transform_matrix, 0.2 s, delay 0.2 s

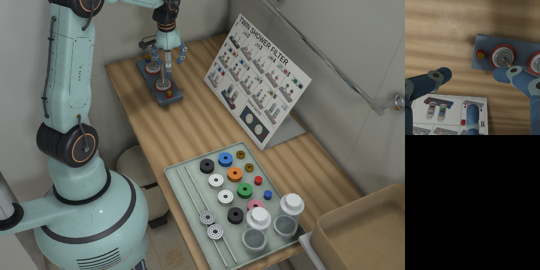R 292 -360 1047, 0 0 -100, 96 -26 0, 60, tips 0 -38 146, 33 19 146, -33 19 146. Base. Camera -811 -107 1950, 63 -22 -75, -32 -95 1
matrix: 0.263 0.965 0.003 0.292 0.965 -0.263 -0.002 -0.360 -0.001 0.003 -1.000 1.047; gripper: 0.060; thumb: 0.000 -0.038 0.146; index: 0.033 0.019 0.146; middle: -0.033 0.019 0.146
base: 0.000 0.000 0.000

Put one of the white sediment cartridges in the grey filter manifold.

matrix: 0.052 0.999 -0.002 0.193 0.999 -0.052 -0.001 -0.369 -0.001 -0.002 -1.000 1.027
